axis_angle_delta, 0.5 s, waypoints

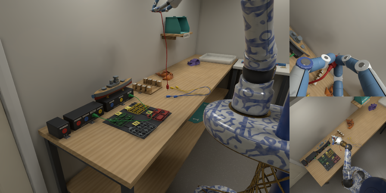R 568 -60 548, 92 0 -40, 20 -87 45, 5, tips 0 -14 146, 3 1 145, -12 8 146. Base. Camera 51 821 514, 50 -76 -41, -84 -55 0

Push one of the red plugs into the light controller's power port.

position: 0.0 0.1 0.0; rotation: -0.74 0.18 -0.64 0.1; gripper: 0.0; thumb: -0.1 0.7 -0.3; index: -0.1 -0.1 -0.1; middle: 0.7 -0.7 -0.4
base: 0.0 9.0 -0.1
